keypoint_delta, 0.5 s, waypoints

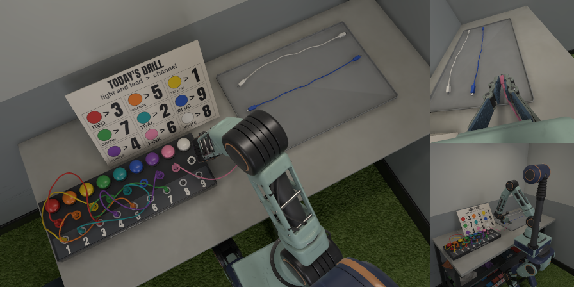R 156 1101 451, 66 61 43, 54 1 -84, 11. Base. Camera 1178, -1 94 35, 100 1 0

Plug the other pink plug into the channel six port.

R401336473409581432397581449 B500500500
